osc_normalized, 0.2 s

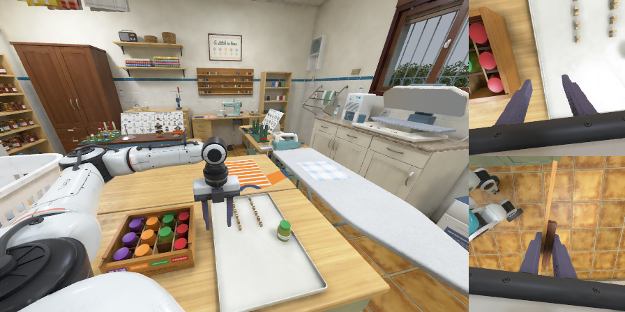R 339 -300 296, 0 -1 -100, 73 -69 1, 19. L 358 371 131, -1 0 -100, 84 -54 -1, 58. Base. Head 46 25. Camera 135 66 546, 63 65 -42, 72 -70 0

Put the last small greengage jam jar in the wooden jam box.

[0.000, 0.000, 0.000, 0.000, 0.000, 0.000, 1.00, 0.245, -0.165, -0.018, 0.000, 0.000, 0.000, 0.09, 0.000, 0.000, 0.000, 0.000, 0.000]
